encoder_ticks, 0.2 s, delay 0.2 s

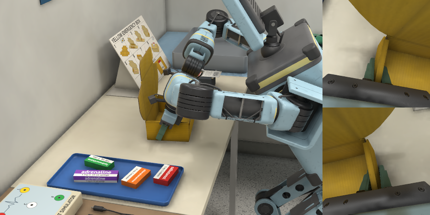R joints 145 32 -113 119 -106 69 -89, 516 -119 870, 43 1 -90, 0 -100 -1, 18. L joints 143 31 -112 117 -105 70 -90, 523 111 870, 42 0 -91, 1 -100 1, 11. Torso joints 317. Base. Camera 223 1590 1690, 17 -89 -42, -98 -17 -4
3693,2414,758,3408,842,2838,1038,18,3676,2399,776,3381,849,2849,1025,11,317,0,0,2048

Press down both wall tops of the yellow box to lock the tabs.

3780,2446,822,3397,1039,2905,962,31,3754,2421,832,3380,1012,2908,964,29,318,0,0,2048
